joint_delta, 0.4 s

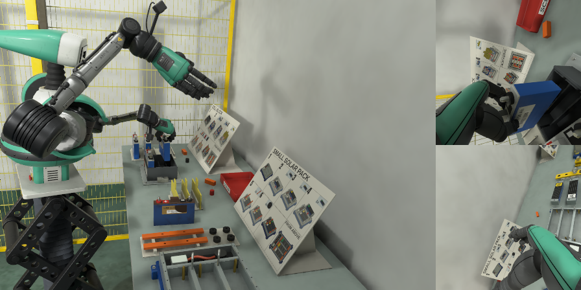R joints 70 120 -13 128 96 -83 144, 334 -406 568, 90 24 -36, 8 -91 -41, 96, tips 15 -12 123, 21 106 124, 4 106 125, -13 107 122, -28 104 102. L joints 50 36 -56 120 7 -104 21, 495 172 179, 19 62 -76, -96 28 -1, 21, tips 17 -27 124, 24 -64 125, 7 -63 125, -10 -42 56, -22 -42 51. Torso joints 324. Base. Camera -161 -1240 700, 53 78 -33, 84 -54 7

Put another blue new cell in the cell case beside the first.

R505501496500502500497500 L496490487495488497509485t498473490i498514495m499512494r500500500l500500500 B500500500
